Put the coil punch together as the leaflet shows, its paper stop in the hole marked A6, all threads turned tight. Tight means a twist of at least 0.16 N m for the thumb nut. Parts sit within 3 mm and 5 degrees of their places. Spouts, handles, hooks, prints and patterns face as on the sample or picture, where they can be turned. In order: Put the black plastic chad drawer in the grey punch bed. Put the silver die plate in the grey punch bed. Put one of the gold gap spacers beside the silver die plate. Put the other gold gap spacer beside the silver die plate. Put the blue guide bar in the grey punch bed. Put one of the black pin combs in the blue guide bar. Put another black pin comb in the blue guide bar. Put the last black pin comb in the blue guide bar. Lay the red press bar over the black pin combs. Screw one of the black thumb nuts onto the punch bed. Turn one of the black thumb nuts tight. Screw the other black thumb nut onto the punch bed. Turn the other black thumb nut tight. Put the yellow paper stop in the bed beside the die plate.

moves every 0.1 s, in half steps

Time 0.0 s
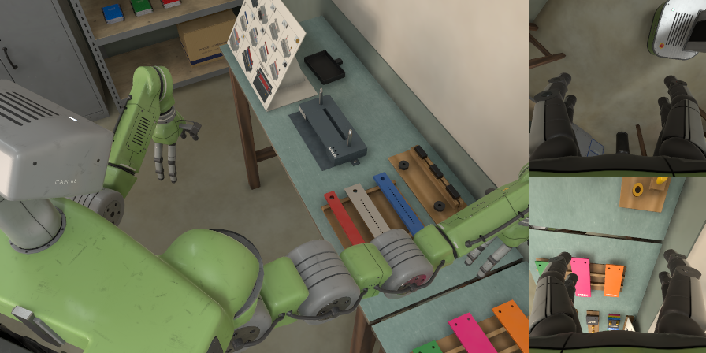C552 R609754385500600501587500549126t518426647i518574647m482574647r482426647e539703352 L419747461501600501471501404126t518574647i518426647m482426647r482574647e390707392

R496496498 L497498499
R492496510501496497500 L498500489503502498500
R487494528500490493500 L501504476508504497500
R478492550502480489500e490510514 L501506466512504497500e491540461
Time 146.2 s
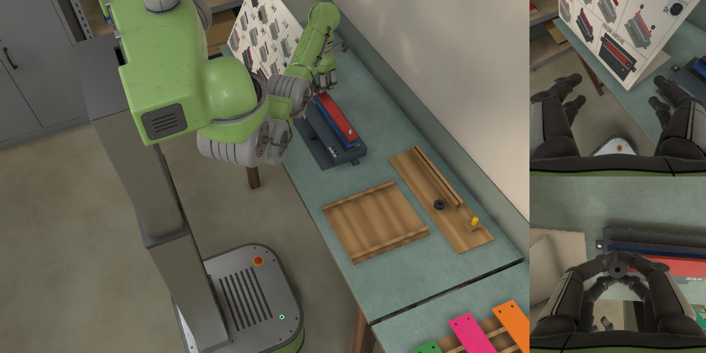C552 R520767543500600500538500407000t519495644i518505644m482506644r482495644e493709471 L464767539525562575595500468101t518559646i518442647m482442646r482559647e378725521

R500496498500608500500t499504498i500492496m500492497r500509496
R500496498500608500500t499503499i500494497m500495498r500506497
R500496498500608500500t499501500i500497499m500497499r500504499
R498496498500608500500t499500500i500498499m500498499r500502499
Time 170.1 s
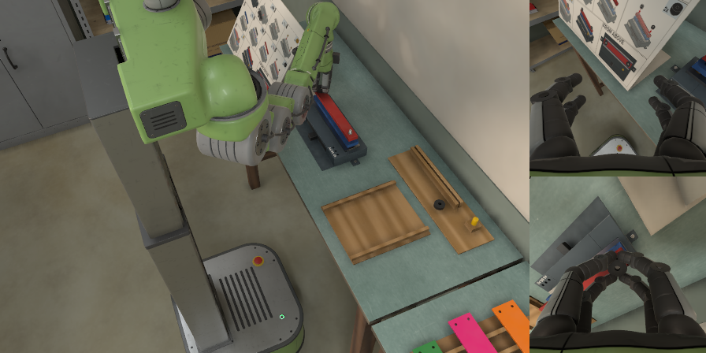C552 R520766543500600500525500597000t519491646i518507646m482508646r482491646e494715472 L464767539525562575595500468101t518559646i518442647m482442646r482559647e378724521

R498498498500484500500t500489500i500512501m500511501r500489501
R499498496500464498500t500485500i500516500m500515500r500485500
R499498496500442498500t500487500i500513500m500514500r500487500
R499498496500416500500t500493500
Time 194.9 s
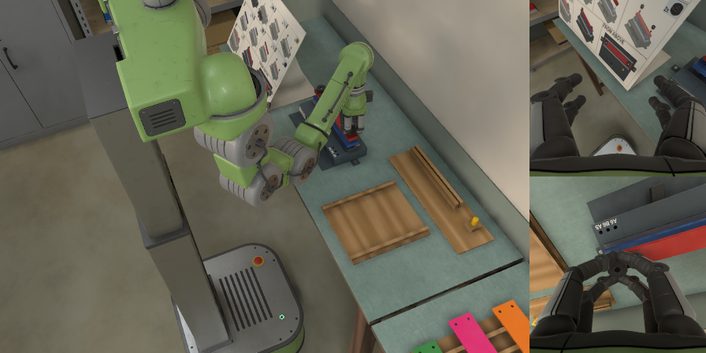C552 R538767497500600500501500600000t519494645i518505645m482505645r482496644e495732439 L464767539525562575595500468101t518559646i518442647m482442646r482559647e378724521

R499502496500612500500i503479488m503480489r503516491
R499502496500612500500i503479488m503480489r503516491
R499502494500614500500i503479488m503481489r503516491
R499502496500612500500i503479488m503481489r503516491
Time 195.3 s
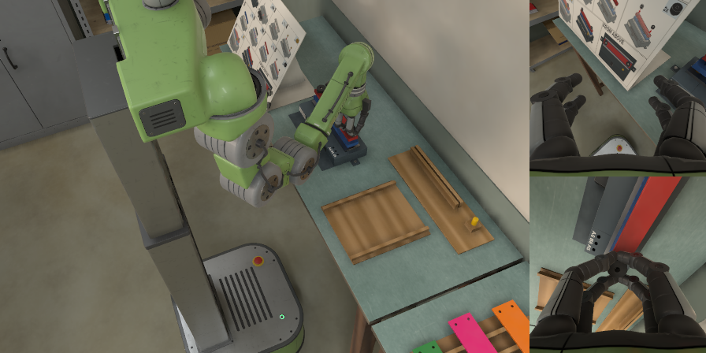C552 R538767496500600500572500569000t519494645i518505645m482505645r482496644e495732439 L464767539525562575595500468101t518559646i518442647m482442646r482559647e378724521

R499502496500612500500i503479488m503480489r503516491
R499502496500608500500i503479488m503481489r503516491
R499502496500592500500i503479488m503481489r503516491
R499502496500568500500i503479488m503481489r503516491
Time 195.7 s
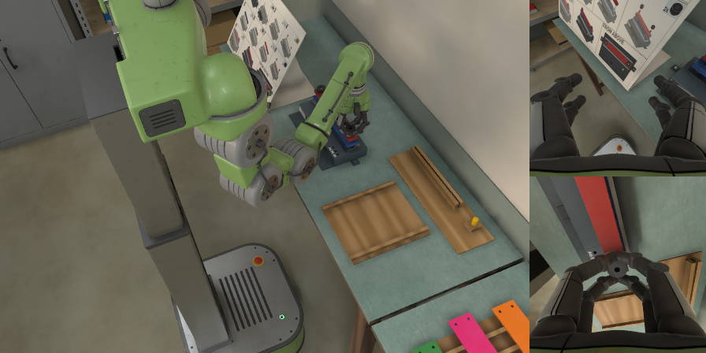C552 R538767496500600500600500506000t519494645i518505645m482504645r482496644e495732439 L464767539525562575595500468101t518559646i518442647m482442646r482559647e378724521

R499502496500538500500i503479489m503481490r503516492
Ri503479489m503481490r503516492
Ri503479488m503481489r503516491
Ri503478488m503481490r503516491
Rt498511494i502483491m502485492r502513493
R498500498500496500500t499504498i501494498m501495498r501504498
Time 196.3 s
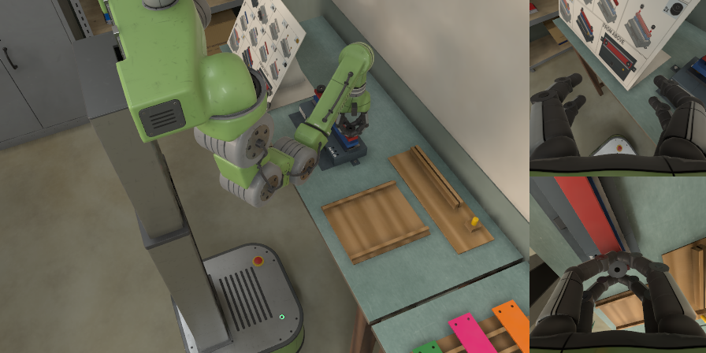C552 R538767496500600500600500495000t519494645i518505645m482504645r482496644e495732439 L464767539525562575595500468101t518559646i518442647m482442646r482559647e377724521

R498498498500490500500t500499500i500501500m500501500r500499500
R498498498500482500500t500499500i500501500m500501500
R498500498500472500500t500498500i500501500m500502500r500499500
R498500498500448500500t499497500i500502500m500502500r500499500
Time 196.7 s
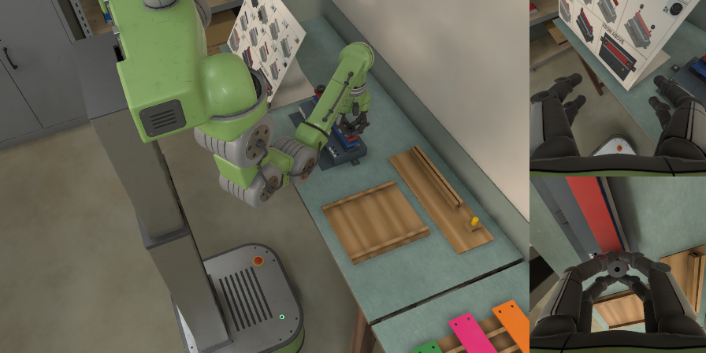C552 R538766496500600500600500507000t519492645i518508645m482506645r482493645e495732439 L464767539525562575595500468101t518559646i518442647m482442646r482559647e378724521

R498498498500424500500t499493500i500507500m500508500r500494500e495480493 Le500502500
R498498498500402500500t499491501i500509500m500511501r500491501e494468491 Le500504500
R498500498500392500500t499490502i500509501m500512502r500490502
R498500498500386500500i500505501m500510502r500494501
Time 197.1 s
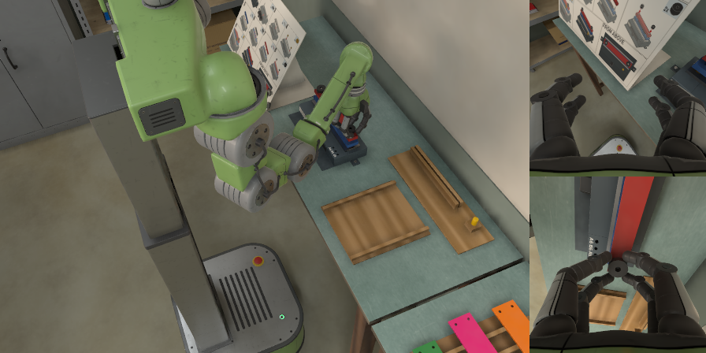C552 R538766496500600500582500558014t519485645i518515646m482514645r482486646e494727438 L464767539525562575595500468101t518559646i518442647m482442646r482559647e377725521

R500498498500384500500t500499501i500501501m500503501r500498501
R500498498500384500500t500502500m500499500e497476495 Le500502500
R498498498500384500500r500501500
R498498498500384500500m500498500
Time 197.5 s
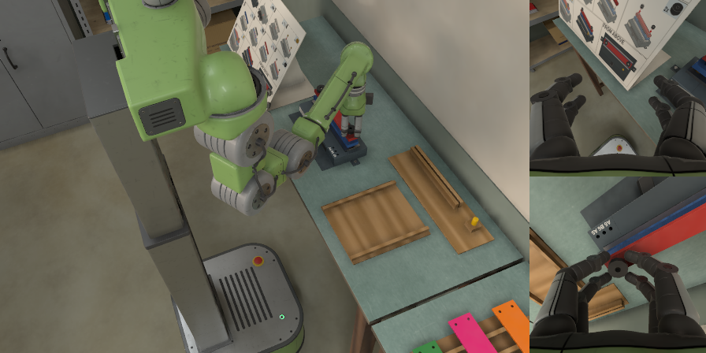C552 R538766496500600500502500600019t518482646i518517647m482518647r482483647e493723437 L464767539525562575595500468101t518559646i518442647m482442646r482559647e377725521

R498498498500384500500
R501498496500386500500
R500500498500386500500
R500500498500384500500
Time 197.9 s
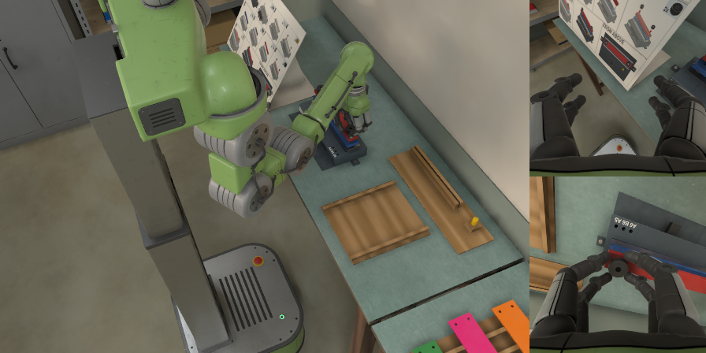C552 R538766496500600500428500569018t518483646i518517647m482517647r482483647e493719436 L464767539525562575595500468101t518559646i518442647m482442646r482559647e377725521

R498498498500384500500e497474495 Le500502500
R498498498500384500500
R498498498500384500500
R498498498500384500500
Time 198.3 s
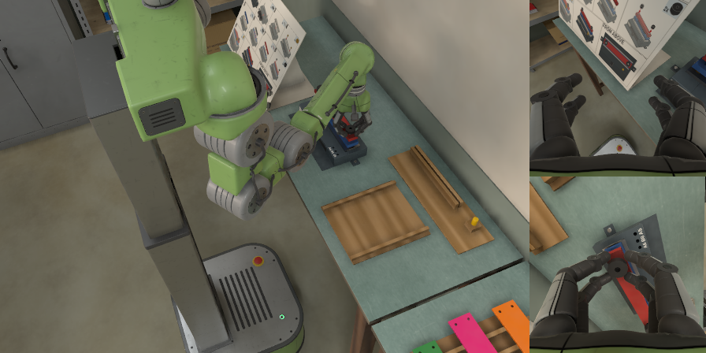C552 R538766496500600500400500493018t518483646i518517647m482517647r482483647e492714436 L464767539525562575595500468101t518559646i518442647m482442646r482559647e377725521

R498498498500384500500
R500500498502384500500
R501500496502384500500
R499498496500384500500e498496498
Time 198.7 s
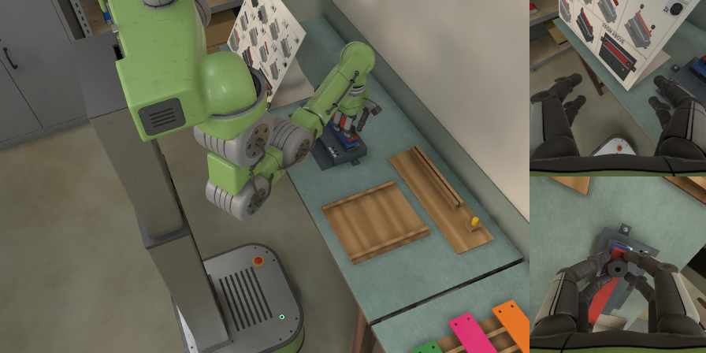C552 R538766496500600500438500421018t518483646i518517647m482517647r482483647e492711435 L464767539525562575595500468101t518559646i518442647m482442646r482559647e377725521

R498498498500384500500 Le499492496
R500498498500384500500e500498500 Le499490496
R500498498500384500500e500502500
R498500498500384500500 Le498492498
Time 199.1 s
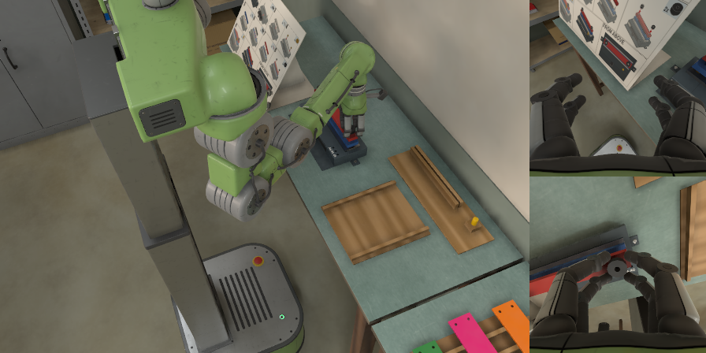C552 R538766496500600499516500401018t518483646i518517647m482517647r482483647e492711435 L464767539525562575595500468101t518559646i518442647m482442646r482559647e377725521

R498498498500384500500e498498500
R500498498502384500500e498502498
R500498498502388500500e500506498 Le498496500
R500498498500408500500
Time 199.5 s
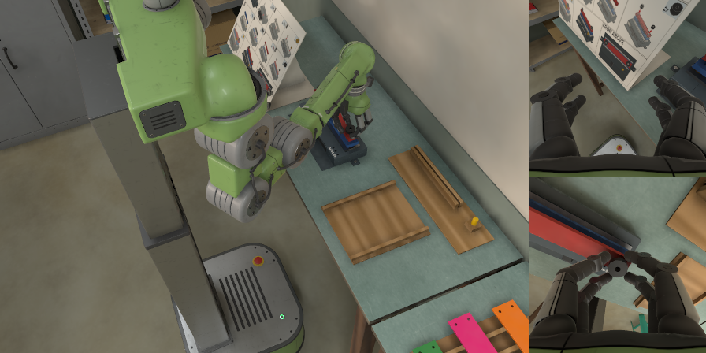C552 R538766496500600500583500444018t518483646i518517647m482517647r482483647e492711435 L464767539525562575595500468101t518559646i518442647m482442646r482559647e377725521

R498500498500432500500
R498500498500462500500
hold
hold
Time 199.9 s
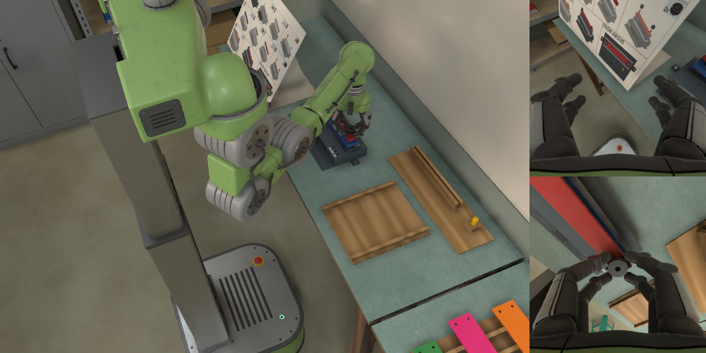C552 R538766496500600500597500474018t518483646i518517647m482517647r482483647e492710435 L464767539525562575595500468101t518559646i518442647m482442646r482559647e378725521

hold
R501500496500504500500t500504500i500495500m500495500r500505500
R501500496500508500500
R498498498500508500500t500504500i500495500m500495500r500505500
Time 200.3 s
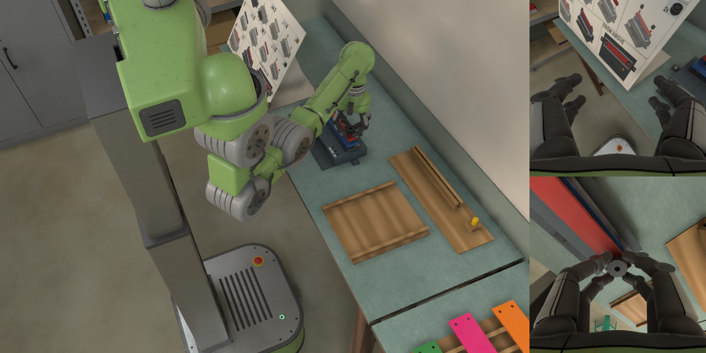C552 R538766496500600499596500471012t518486647i518513647m482513647r482487647e492710435 L464767539525562575595500468101t518559646i518442647m482442646r482559647e377725521

R498498498502506500500t500505500i500496500m500496500r500504500
R500498498502506500500t500503499i500495498m500495498r500504498
R500500498500510500500t500509495i500486493m500486493r500514493
R500500498500520500500t500512494i500483491m500482491r500517491
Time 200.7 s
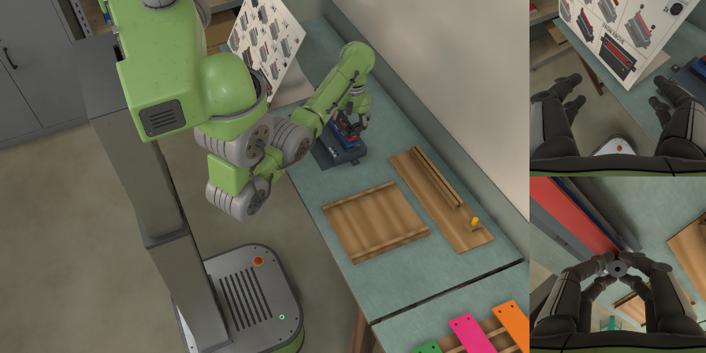C552 R538766496500600500594500466005t518488646i518509646m482509645r482491645e492710435 L464767539525562575595500468101t518559646i518442647m482442646r482559647e377725521

R500498498500532498500t500512494i500483491m500483491r500516492
R498496498500556498500t500513494i500479489m500480489r500520489
R498496498500580500500t500511496i500483492m500483492r500517492
R498496498500598500500t500510496m500485493
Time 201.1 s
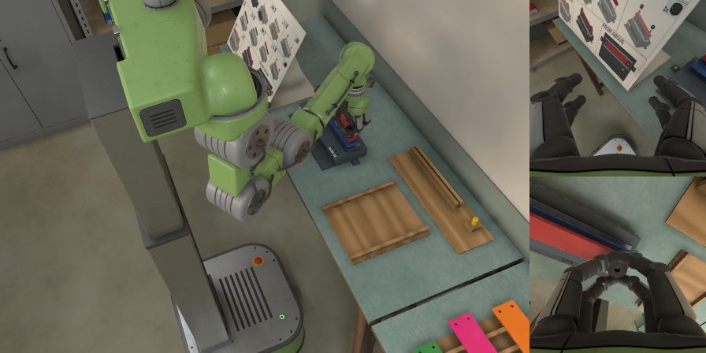C552 R538767496500600500568500427000t519494644i518505644m482504644r482495644e492712435 L464767539525562575595500468101t518559646i518442647m482442646r482559647e377725521

R498496498500608500500
R498496498500614500500t499510495i500484492m500484492r500517492
R500496498500616500500m500485492r500516492
R500496498500614500500t499508496i500486493m500487493r500514493
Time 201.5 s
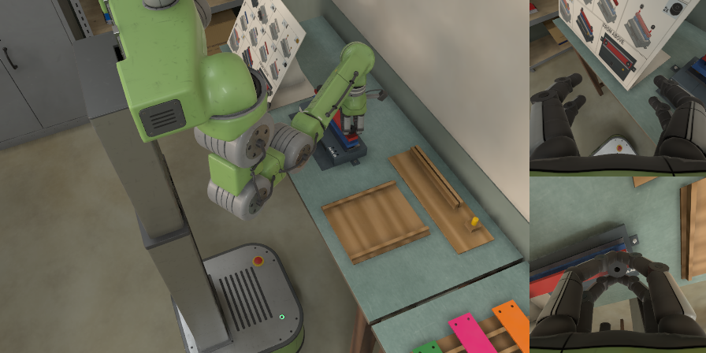C552 R538766496499600500495500400000t519494644i518505644m482504644r482495644e492716436 L464767539525562575595500468101t518559646i518442647m482442646r482559647e377725521

R500498498500612498500t499507497i500489494m500489495r500512494
R500498498500614498500t499505498i500490496m500491496r500510496
R500498498500616500500t499504499i500492497m500492497r500509497
R500498498500616500500i500493497m500493497r500507497
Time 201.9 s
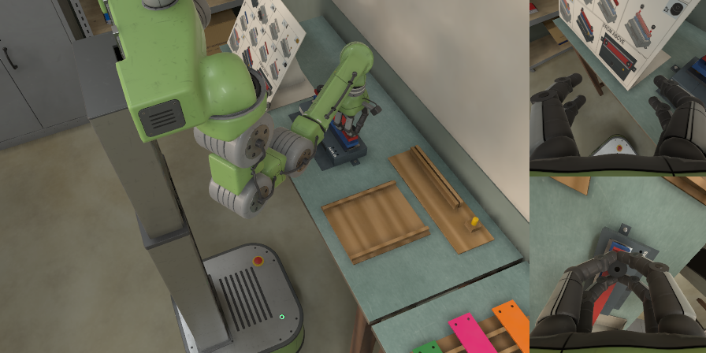C552 R538766496500600500423500436000t519493645i518505645m482505645r482495645e493721436 L464767539525562575595500468101t518559646i518442647m482442646r482559647e377725521

R500498498500614500500t500503499i500494498m500494498r500506498
R501498496500614500500t500502499i500497498m500497498r500503498
R501498496500614500500t500501500i500498499m500498499r500502499
R501500496500614500500t499500500i500499499m500499499r500501499
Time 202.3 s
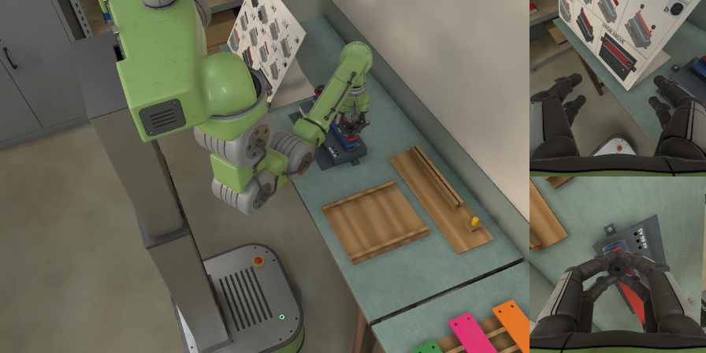C552 R538766496500600500400500501000t519493645i518506646m482507645r482494645e493725437 L464767539525562575595500468101t518559646i518442647m482442646r482559647e377725521

R501500496500614500500i500499500m500499500r500499500
R501500496500614500500t499499500i500501500m500500501e504508503
R501500496500614500500e502502500
R499500496500614500500m500501500r500499501e502500500
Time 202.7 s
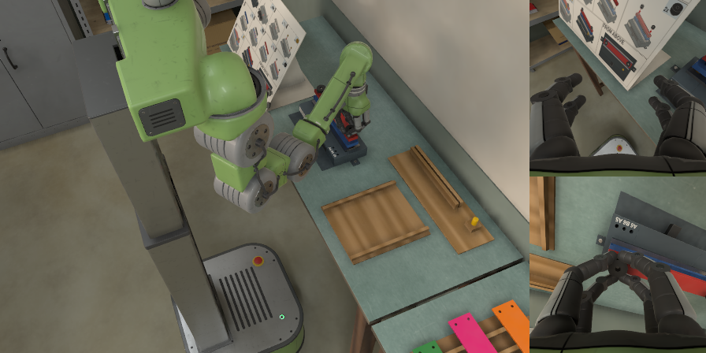C552 R538766496500600500432500574000t519492645i518508646m482507646r482494645e494727438 L464767539525562575595500468101t518559646i518442647m482442646r482559647e378724521

R499500496500616500500t500499501e502498500
R498500498500614500500m500500499e502498500
R498500498500614500500i500499500m500499500e502498500
R499500496502614500500r500499500e502500500
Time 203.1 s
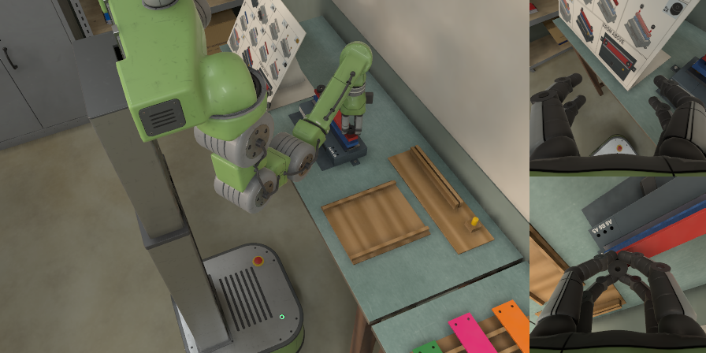C552 R538766496500600500508500600000t519492646i518508646m482508645r482494646e494727438 L464767539525562575595500468101t518559646i518442647m482442646r482559647e378725521

R499500496502614500500i500500501e502502498
R499500496500614500500m500500501e502502500
R500500498500616500500r500498500e500500500
R498500498500616500500
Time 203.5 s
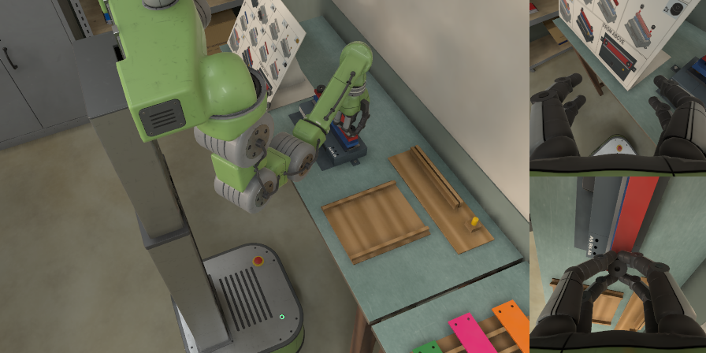C552 R538766496500600500584500554000t519492646i518507646m482507646r482493646e494727438 L464767539525562575595500468101t518559646i518442647m482442646r482559647e377725521

R499500496500610500500i500501500m500501500
R499500496500592500500r500499501
R500500498500568500500
R498500498502538500500
